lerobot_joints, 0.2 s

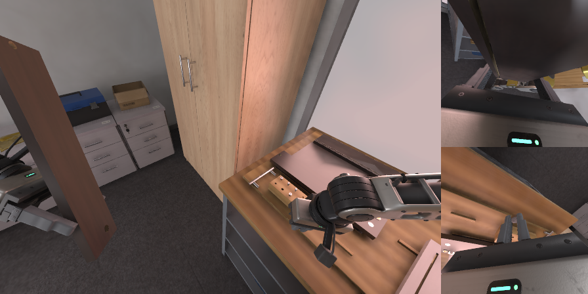R joints 83 71 -115 139 51 -67 -86, 299 -236 88, 20 4 -98, 27 96 9, 12. L joints 83 83 -96 109 143 -75 -59, 315 240 229, -24 -80 -54, -86 -8 50, 87. Torso joints 481. Base. Camera 124 -8 542, 75 -8 -66, -10 -99 0
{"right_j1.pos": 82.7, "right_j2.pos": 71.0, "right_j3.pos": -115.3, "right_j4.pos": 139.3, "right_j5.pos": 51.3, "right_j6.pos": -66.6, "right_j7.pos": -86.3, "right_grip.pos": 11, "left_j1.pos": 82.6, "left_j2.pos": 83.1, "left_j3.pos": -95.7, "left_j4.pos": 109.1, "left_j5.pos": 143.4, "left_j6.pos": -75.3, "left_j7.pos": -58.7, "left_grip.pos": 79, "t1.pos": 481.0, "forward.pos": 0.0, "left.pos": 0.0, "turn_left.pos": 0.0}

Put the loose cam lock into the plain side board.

{"right_j1.pos": 83.1, "right_j2.pos": 72.4, "right_j3.pos": -115.0, "right_j4.pos": 139.8, "right_j5.pos": 45.8, "right_j6.pos": -63.2, "right_j7.pos": -92.0, "right_grip.pos": 0, "left_j1.pos": 82.7, "left_j2.pos": 83.3, "left_j3.pos": -95.6, "left_j4.pos": 109.2, "left_j5.pos": 143.4, "left_j6.pos": -75.2, "left_j7.pos": -58.8, "left_grip.pos": 60, "t1.pos": 481.1, "forward.pos": 0.0, "left.pos": 0.0, "turn_left.pos": 0.0}
